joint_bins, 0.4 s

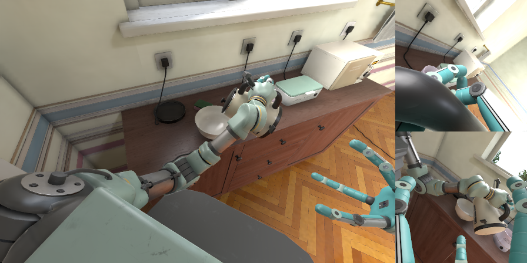R joints 5 45 4 129 -76 68 -159, 360 -152 299, 17 98 0, 98 -17 1, 142, tips 0 -82 147, 71 41 147, -71 41 147. L joints 36 -2 -29 97 134 59 7, 709 45 289, 100 -3 1, -2 -24 97, 19, tips 0 -32 101, 7 6 145, -11 -4 148. Torso joints 410. Camera 96 34 622, 58 30 -75, 46 -89 0

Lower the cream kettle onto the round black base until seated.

128 128 128 128 128 128 128 255 128 128 128 128 128 128 128 128 128 126 129 133 132 132 126 135 34 128 128 128 128 128 128 128 128 128 128
